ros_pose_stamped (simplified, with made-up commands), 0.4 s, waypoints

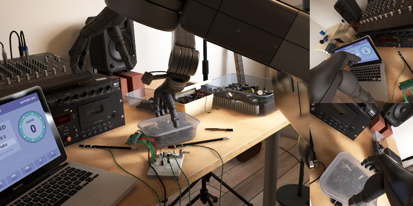R 375 -252 72, -5 -4 -100, 51 -86 1, 92, tips 15 -6 124, 21 100 125, 4 101 125, -13 100 121, -27 97 106. L 502 -52 286, 0 0 -100, -100 0 0, 96, tips 15 12 123, 21 -106 124, 4 -106 125, -13 -107 122, -28 -104 102. Camera 324 667 442, 9 -94 -33, -100 -7 -7
right_pose: {position: {x: 0.3748, y: -0.2518, z: 0.0716}, orientation: {x: 0.963, y: 0.267, z: -0.032, w: 0.014}}
right_gripper: {position: 0.0918}
right_thumb: {thumb_x: 0.0151, thumb_y: -0.0062, thumb_z: 0.1243}
right_index: {index_x: 0.0210, index_y: 0.1004, index_z: 0.1248}
right_middle: {middle_x: 0.0041, middle_y: 0.1006, middle_z: 0.1250}
right_ring: {ring_x: -0.0125, ring_y: 0.1003, ring_z: 0.1214}
right_little: {little_x: -0.0271, little_y: 0.0967, little_z: 0.1062}
left_pose: {position: {x: 0.5015, y: -0.0518, z: 0.2858}, orientation: {x: -0.707, y: 0.707, z: 0.001, w: 0.000}}
left_gripper: {position: 0.0960}
left_thumb: {thumb_x: 0.0150, thumb_y: 0.0120, thumb_z: 0.1231}
left_index: {index_x: 0.0211, index_y: -0.1056, index_z: 0.1242}
left_middle: {middle_x: 0.0040, middle_y: -0.1062, middle_z: 0.1253}
left_ring: {ring_x: -0.0126, ring_y: -0.1069, ring_z: 0.1215}
left_little: {little_x: -0.0282, little_y: -0.1044, little_z: 0.1022}

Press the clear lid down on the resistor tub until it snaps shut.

right_pose: {position: {x: 0.3736, y: -0.2520, z: 0.0620}, orientation: {x: 0.963, y: 0.267, z: -0.032, w: 0.013}}
right_gripper: {position: 0.0909}
right_thumb: {thumb_x: 0.0151, thumb_y: -0.0068, thumb_z: 0.1244}
right_index: {index_x: 0.0210, index_y: 0.0994, index_z: 0.1258}
right_middle: {middle_x: 0.0040, middle_y: 0.0996, middle_z: 0.1259}
right_ring: {ring_x: -0.0126, ring_y: 0.1003, ring_z: 0.1213}
right_little: {little_x: -0.0280, little_y: 0.0999, little_z: 0.1041}
left_pose: {position: {x: 0.5011, y: -0.0514, z: 0.2861}, orientation: {x: -0.707, y: 0.707, z: 0.001, w: 0.000}}
